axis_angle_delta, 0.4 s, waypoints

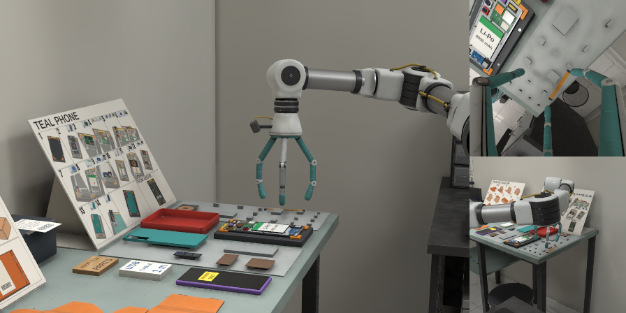R 557 -319 44, -2 10 -99, 16 -98 -11, 111, tips 0 -63 200, 54 31 200, -53 31 200. Base. Camera 153 1343 476, 30 -94 -19, -95 -30 0

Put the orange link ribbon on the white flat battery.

position: 0.2 -0.4 -0.4; rotation: 0.50 -0.72 0.48 0.1; gripper: 11.5; thumb: 0.0 -0.1 0.0; index: 0.1 0.1 0.0; middle: -0.2 0.1 0.0
base: 0.0 0.0 0.0
